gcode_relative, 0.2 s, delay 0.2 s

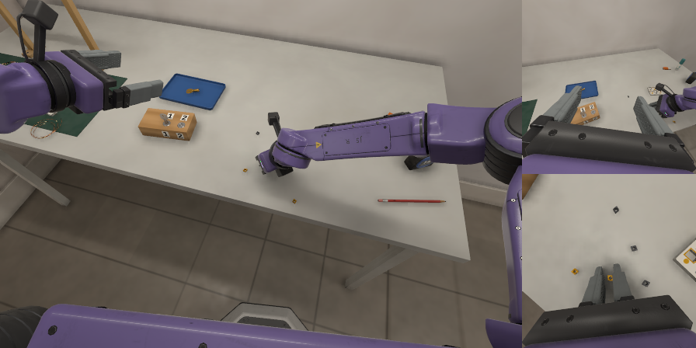R 539 28 17, 41 27 -87, 56 -83 0, 18. L 500 273 316, 82 -38 -43, -49 -85 -17, 94. Camera 119 7 613, 54 5 -84, 10 -100 0

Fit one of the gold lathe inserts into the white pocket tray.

T1 G91 G1 X0.0 Y0.2 Z3.5 A0.0 B0.3 C0.0 S5.8
